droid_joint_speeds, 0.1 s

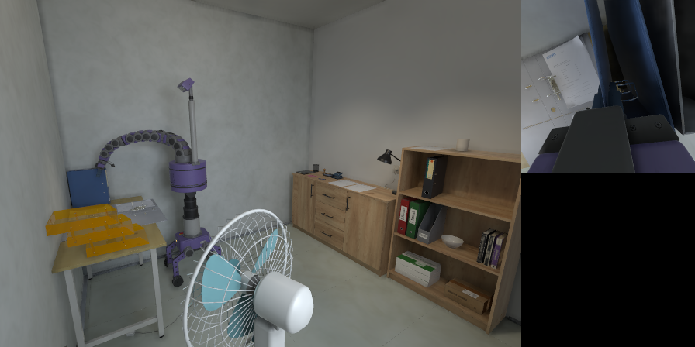R joints 51 25 -19 8 14 16 -8, 739 -279 145, 38 -6 -92, -17 -99 0, 7. Torso joints 239. Base. Camera 659 2402 671, -51 -83 -22, -85 52 0

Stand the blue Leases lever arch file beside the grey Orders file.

[-0.01, 0.01, 0.01, 0.00, -0.02, -0.01, 0.00, 1.00, 0.000, 0.000, 0.000, 0.00]
